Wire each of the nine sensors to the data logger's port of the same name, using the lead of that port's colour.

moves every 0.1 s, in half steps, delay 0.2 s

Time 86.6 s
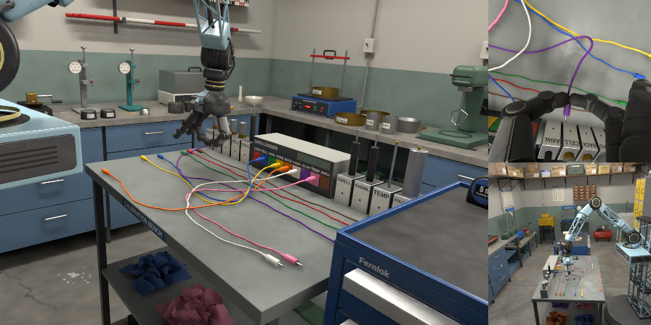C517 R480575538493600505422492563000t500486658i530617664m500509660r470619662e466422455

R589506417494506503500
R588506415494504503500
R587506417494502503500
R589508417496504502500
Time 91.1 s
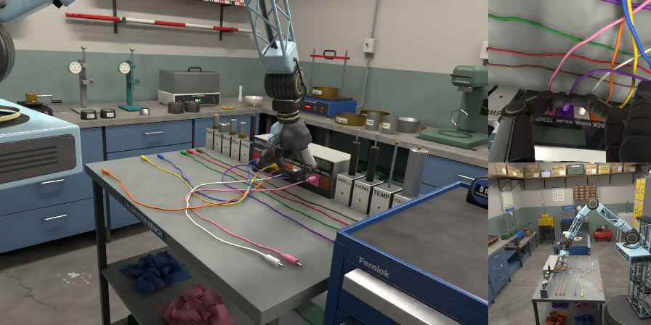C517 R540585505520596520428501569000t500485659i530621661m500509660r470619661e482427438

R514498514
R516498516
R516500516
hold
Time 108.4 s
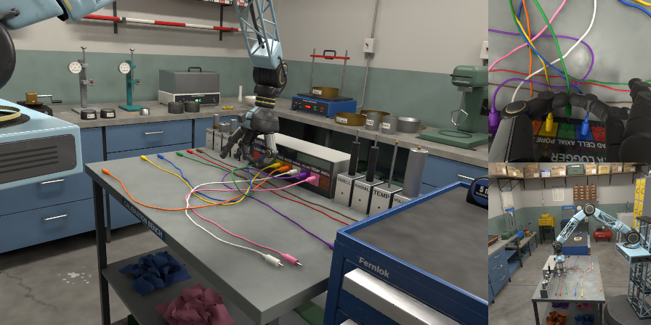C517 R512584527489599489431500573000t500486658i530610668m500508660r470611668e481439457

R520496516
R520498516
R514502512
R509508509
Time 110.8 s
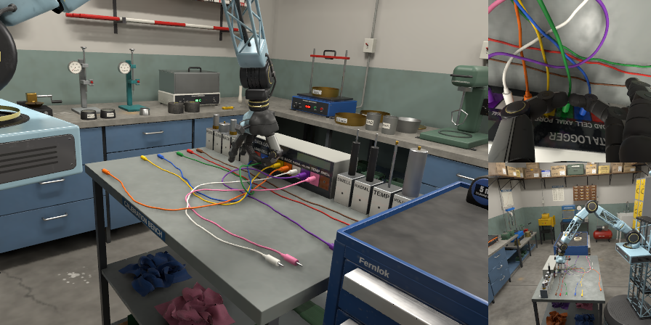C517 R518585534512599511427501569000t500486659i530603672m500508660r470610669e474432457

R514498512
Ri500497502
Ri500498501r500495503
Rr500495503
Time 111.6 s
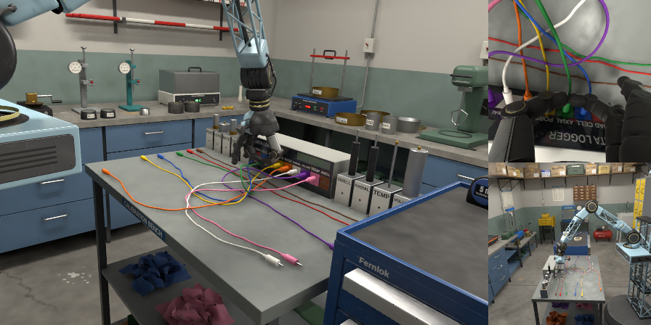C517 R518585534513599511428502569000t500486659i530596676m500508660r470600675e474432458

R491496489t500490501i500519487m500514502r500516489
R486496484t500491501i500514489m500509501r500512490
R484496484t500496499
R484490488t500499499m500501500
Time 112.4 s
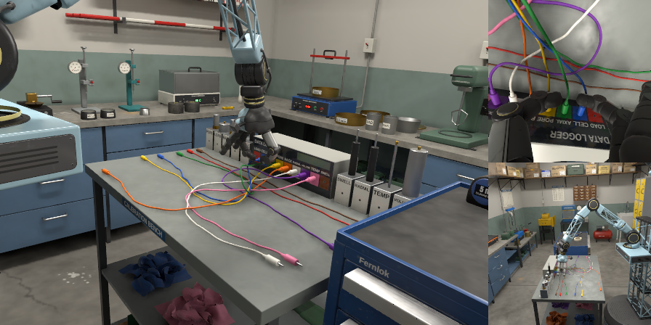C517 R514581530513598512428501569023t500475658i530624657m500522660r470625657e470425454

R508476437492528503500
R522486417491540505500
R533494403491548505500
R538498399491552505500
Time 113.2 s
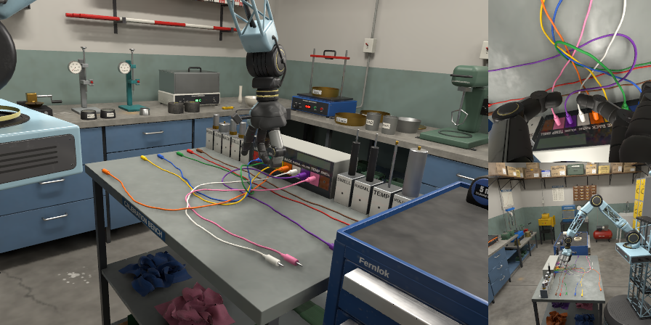C517 R523576495508600495478507597023t500476658i530624657m500522660r470625656e468417445

R540498394493554509500
R540498396493554511500
R540498394495554511500
R537500393495554511500
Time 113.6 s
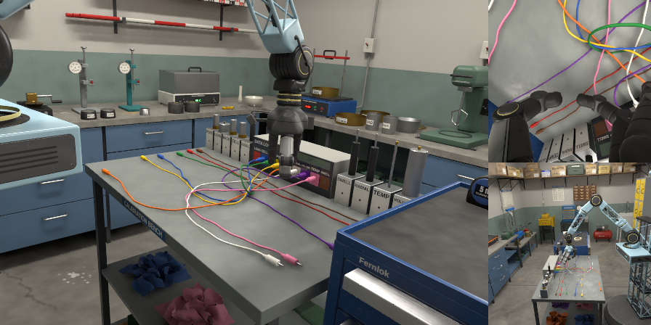C517 R531575473498599489516511598023t500476658i530624657m500522660r470625656e473417438

R537500393497554510500
R540500394499554512500
R540498394499554512500
R534498401501550510500
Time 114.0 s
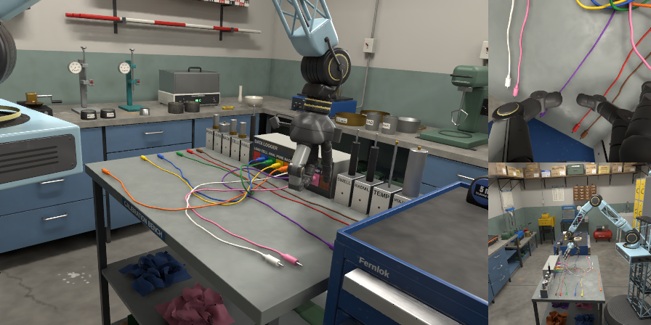C517 R539575450486599491552515584023t500476658i530624657m500522660r470625656e480419427

R530498414501542510500
R521500437501532508500
R515500460500520504500
R506500481
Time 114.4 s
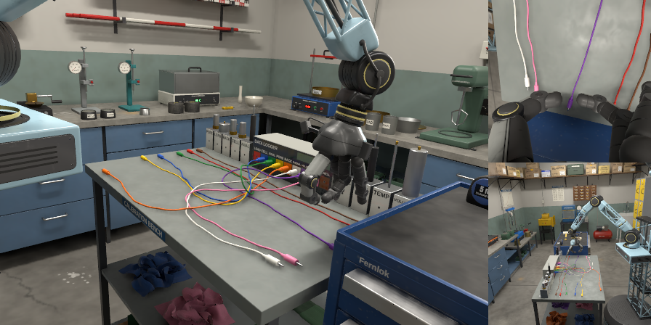C517 R545575432477597498574519564023t500476658i530624657m500522660r470625656e486422417

R501498494500502500500
R500500500
hold
R500502502
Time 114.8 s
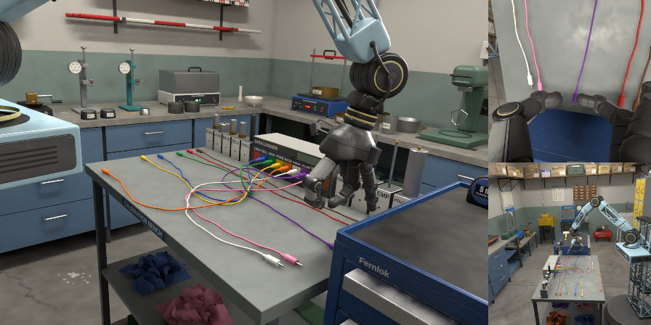C517 R546575430476597499577519561023t500476658i530624657m500522660r470625656e486422415

R499510508
R498524516
R497542525
R497554529
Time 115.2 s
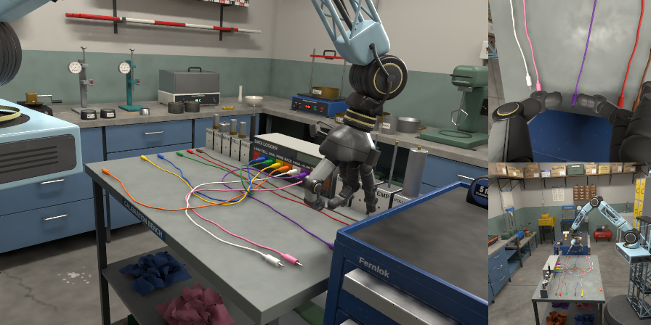C517 R546577431476597499577519561023t500476658i530624657m500522660r470625656e487423416

R498550520
R497538508
R489526495
R480518486
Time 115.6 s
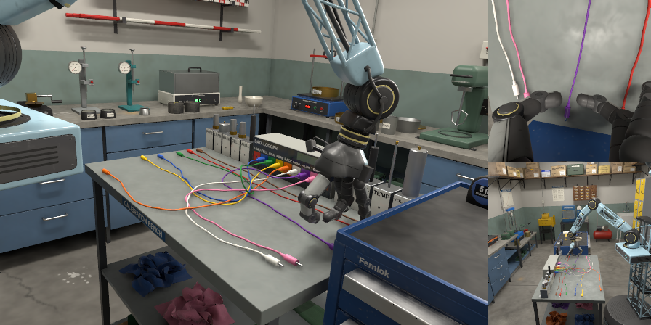C517 R545587435476597499577520561023t500476658i530624657m500522660r470625656e492430420

R469510476
R458502467
R451500462r500499501
R451496462
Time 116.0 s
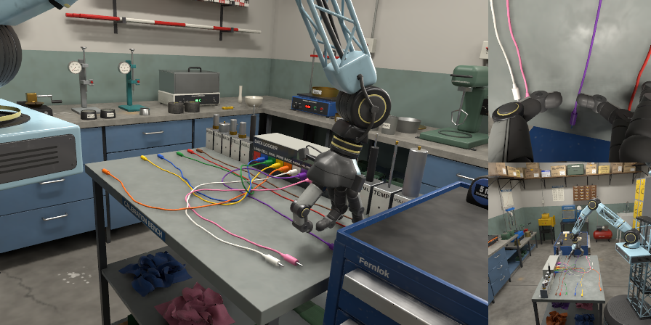C517 R539590431476597499577519561023t500476658i530624657m500522660r470626656e491428417

R462488468
R475474479
R502460496500500496500
R528454511501500492500
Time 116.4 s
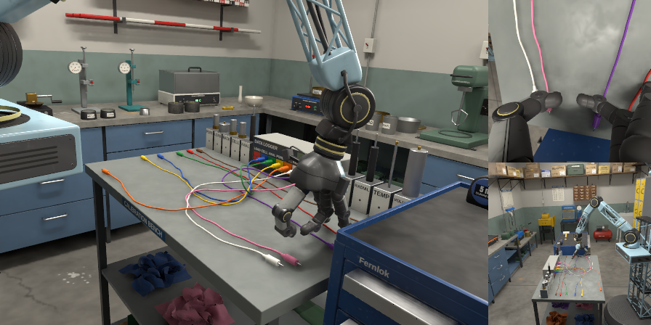C517 R531587424477597499577519561023t500476658i530624657m500522660r470625657e487422414

R557458525502498484500
R581468534505496477500
R594478541505498473500
R593484539505498471500
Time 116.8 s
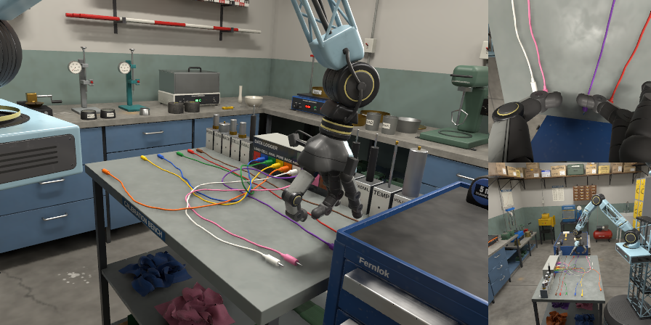C517 R542579429488599501578509563023t500476658i530624657m500522660r470625657e483418414

R574490531505498477500
R551492520504500483500
R525494509503500490500
hold
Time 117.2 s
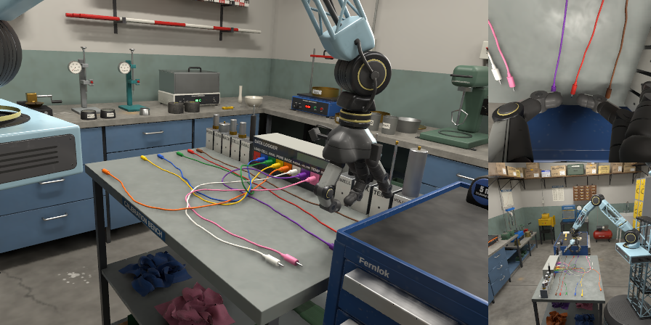C517 R558576435503600504577495563023t500476658i530624657m500522660r470625657e483419416

hold
hold
R500512502500504500500
R500524504498508502500
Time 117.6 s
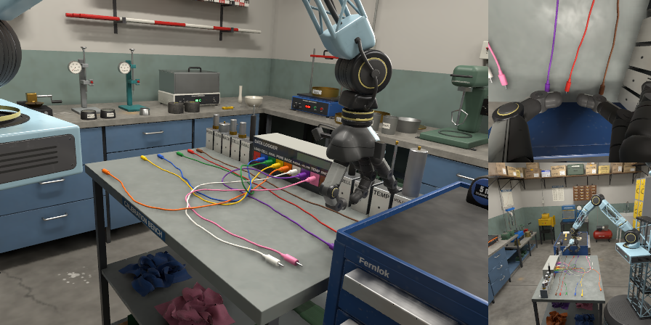C517 R559576436505600505577493563023t500476658i530624657m500522660r470625657e483418416

R503544506498512502500
R503558508496518502500
R501566506496520502500
R501562506498516502500
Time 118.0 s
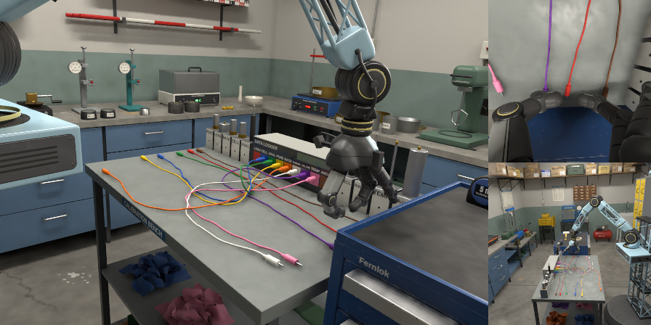C517 R559584437504600503583495556023t500476658i530624657m500522660r470625657e487424420

R500550504498512502500
R502536502
R500522502500502500500
R498510500
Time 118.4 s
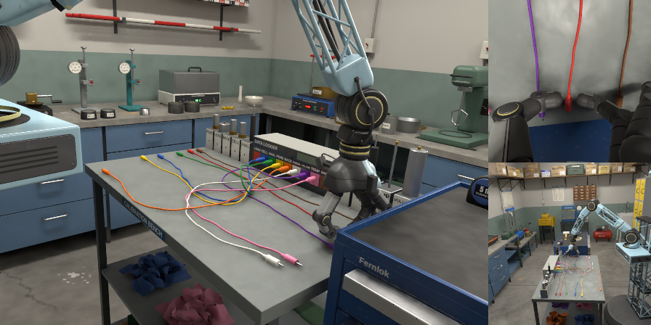C517 R560595438502600501588498548023t500476658i530624657m500522660r470625657e492432424

hold
Rt500500501
hold
hold
R500498500t500503501m500497500
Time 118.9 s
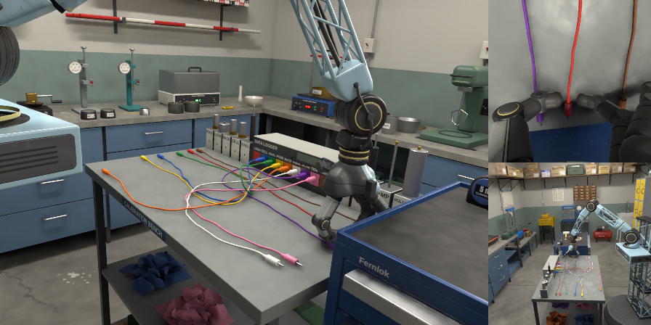C517 R560596438502600501588498548022t500476657i530624657m500522660r470625657e493433424

R500494500t500504501m500495500
Rt500504500
Rt500504500m500495500
Rt500504500m500495500
Rm500495500
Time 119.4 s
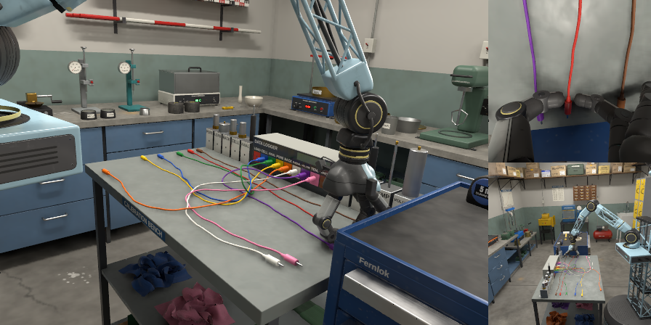C517 R560595438502600501588498548014t500480658i530624657m500517660r470625657e492432424

Rt500504500m500495500
Rt500504500m500495500
Rt500504499m500495500
Rt500505499m500496500
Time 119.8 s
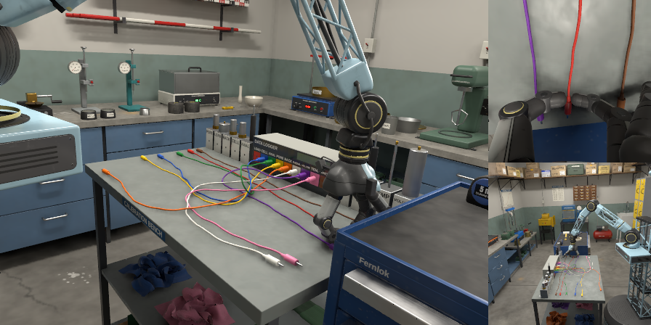C517 R560595438502600501588498548004t500484658i530624657m500511660r470625657e492432424

Rt500500499m500499499
R500498500t500501499i500498502m500497498r500498502
R500492500t500501498i500493506m500495496r500493506
R500484500t500503498m500495497r500493506
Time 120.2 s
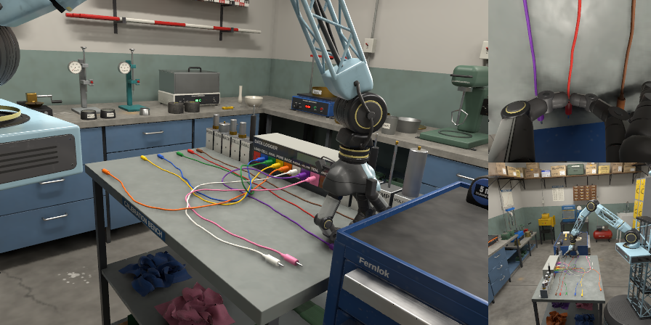C517 R560595438502600501588498548000t500486658i530624657m500509660r470624657e492432424

R500474500i500492506r500492506
R500470500t500504498i500492506m500494497r500492506
R500478500i500492506r500492506
Ri500492505r500492505
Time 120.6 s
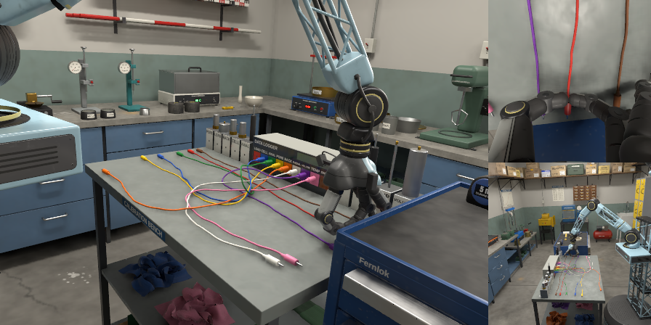C517 R560591438502600501588497548000t500486657i530615665m500508659r470615665e490429424

Ri500492505m500494497r500492505
Ri500492505r500492505
R500498500i500492505r500492505
R498488500502494498500t500502499m500496498r500493504
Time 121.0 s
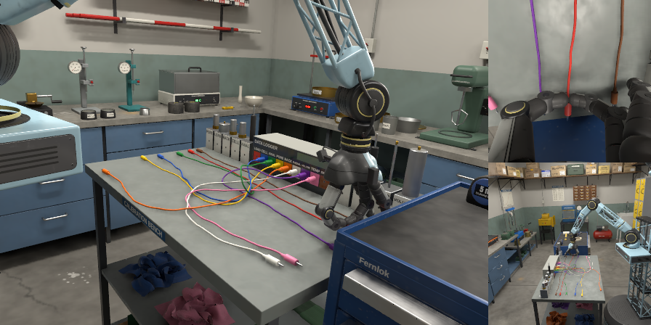C517 R560590438502600501588498548000t500486657i530606671m500508660r470606671e490428424

R496476502502488496500i500498501r500498501
R495462505503476496500i500501499r500501499
R491458509505462495500i500503498r500503498
R491460511505448495500i500504498r500504498
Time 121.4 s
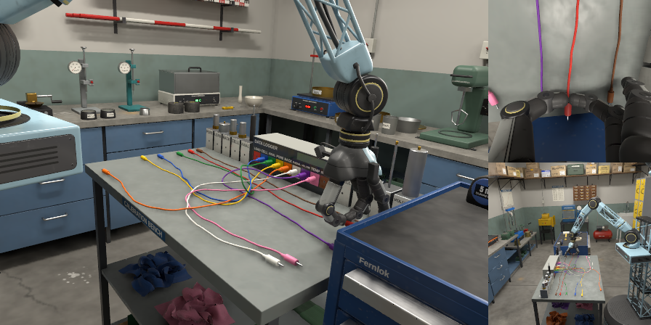C517 R559585438504600503583495556000t500486658i530601674m500508660r470601674e487425421

R488470514504442498500r500503498
R486478518502436500500i500501499
R486484518500434500500
R486486518500434500500
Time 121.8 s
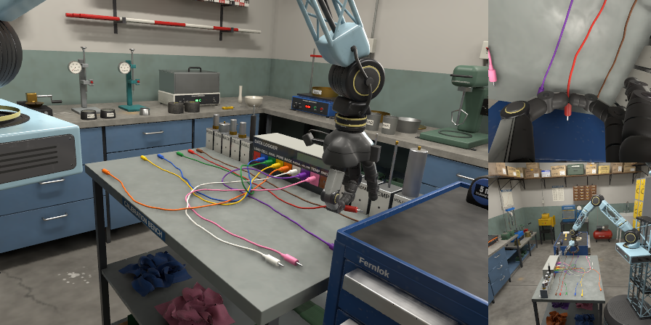C517 R556578441504600507553491585000t500486658i530604672m500508660r470604672e485420412

R482486520500436502500
R476488531500438502500
R467490546500440500500
R452494568502442500500
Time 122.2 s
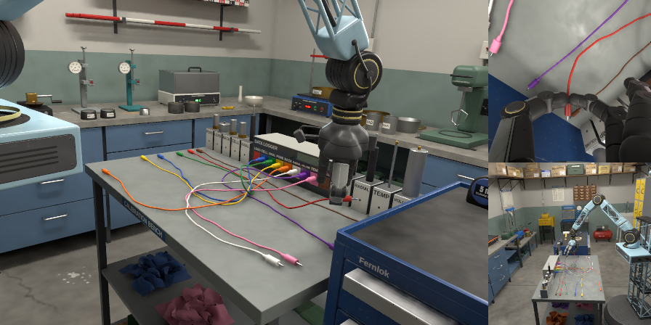C517 R553575446500600508508492599000t500486658i530604672m500508660r470604671e485419406

R440496586500446502500
R433498597500448502500
R430500603500448500500
R428502603500452500500
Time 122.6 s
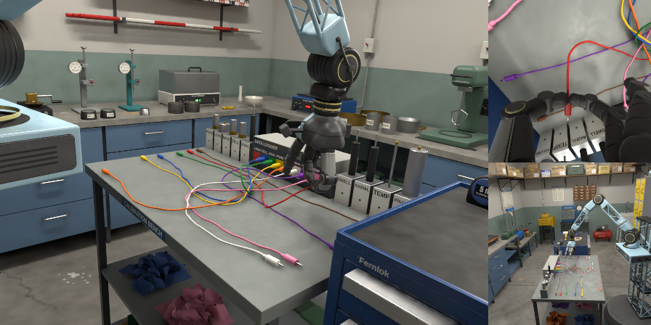C517 R541574463497600508467492594000t500486657i530604672m500508660r470604671e484418410

R430502603500458500500
R430504605498470502500
R428504605496480502500
R426506606494488501500
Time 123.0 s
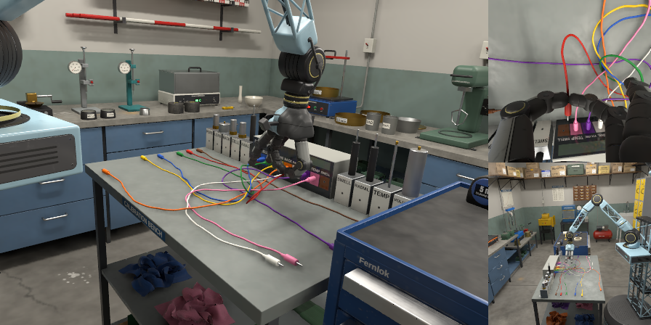C517 R526575485495600505440492580000t500486657i530604672m500508660r470604671e482419422

R426508608494492501500
R426508608494494501500
R428508607496496500500
R428508605496496500500
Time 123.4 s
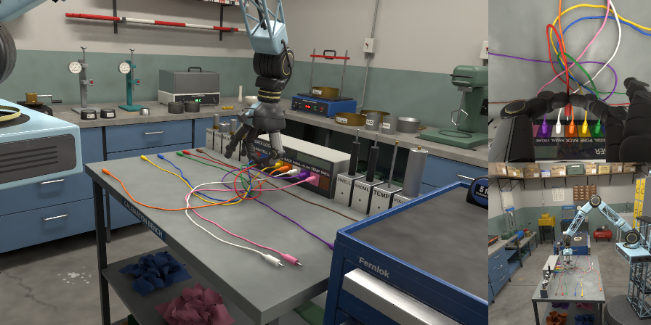C517 R511577507494600500435496576000t500486657i530604672m500508660r470604671e477422439

R432510603494494501500
R449514597492494499500
R470518584490496499500
R498522565488498499500
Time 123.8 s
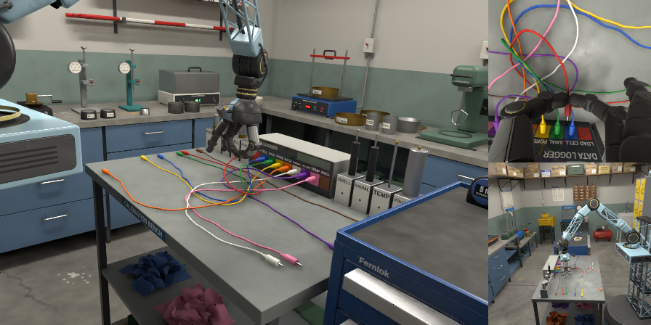C517 R497579529494600495432499573000t500486657i530604672m500508660r470604671e471428456

R518524548486500500500
R522520532488500501500
R518514518492500501500
R511506507
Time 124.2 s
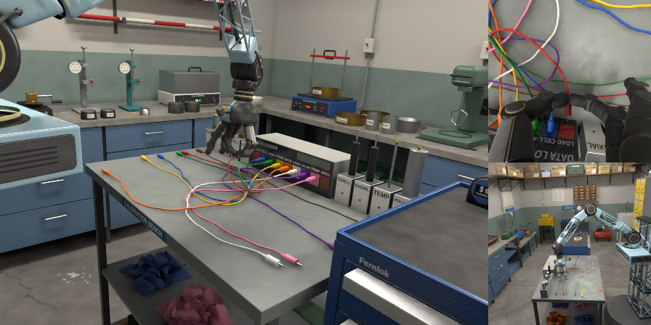C517 R499583540493599485431506572000t500486657i530604672m500508660r470604671e472440468

Rt500501500i500501499m500496497r500501500
hold
hold
hold
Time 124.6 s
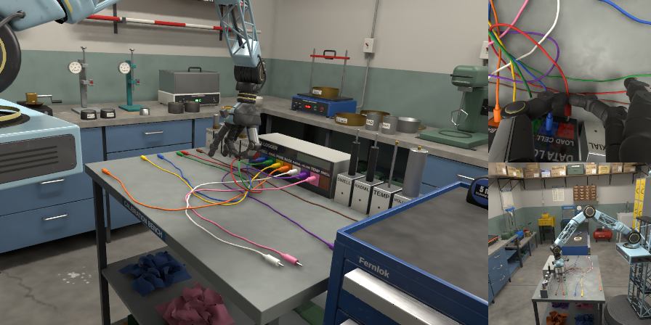C517 R500584541493598484431507572000t500486658i530604671m500508660r470606671e472442470

R509498507
R518496512
R522496515
R520496516
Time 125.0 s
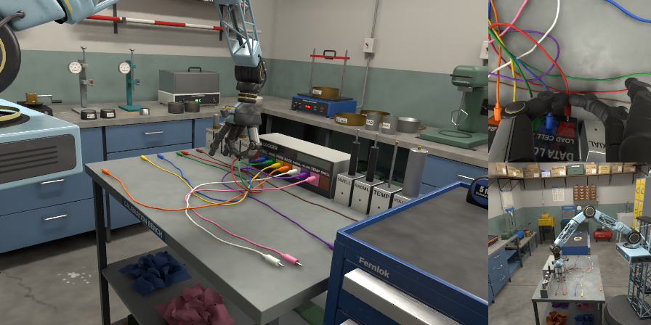C517 R502584542493599484431507572000t500486658i530605671m500508660r470606671e472443470

R516502512
R509508507
R507510505500500498500
R505508505
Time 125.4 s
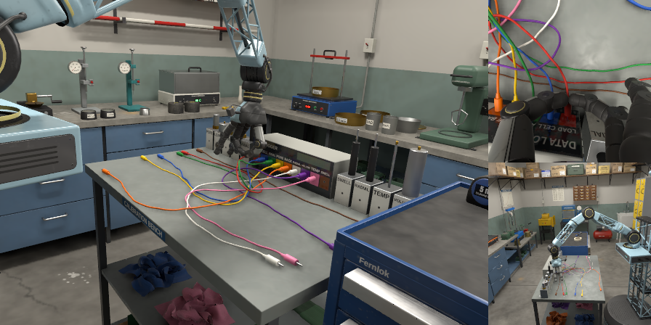C517 R505584545493598484431507572000t500486658i530605671m500508660r470606671e474446471

R504504503
R504502503502500498500
R502500504509496491500
R498498504516494482500t500502499m500496498
